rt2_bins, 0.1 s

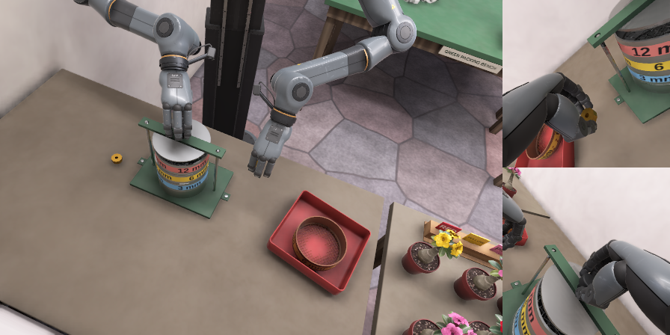R 479 -127 1021, 30 4 -95, 95 10 30, 21, tips 17 29 123, 25 64 124, 6 68 124, -14 61 121. L 501 71 930, 0 -1 -100, -92 39 0, 20, tips 17 -28 123, 25 -64 125, 6 -65 124, -14 -60 121. Base. Camera 1005 -62 1639, -56 13 -82, 2 99 14

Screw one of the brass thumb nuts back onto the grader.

0 128 128 124 128 128 128 240 128 128 128 128 128 128 128 128 128 128 128 128 128 128 128 128 128 128 241 128 128 128 128 128 128 128 128 128 128 128 128 128 128 128
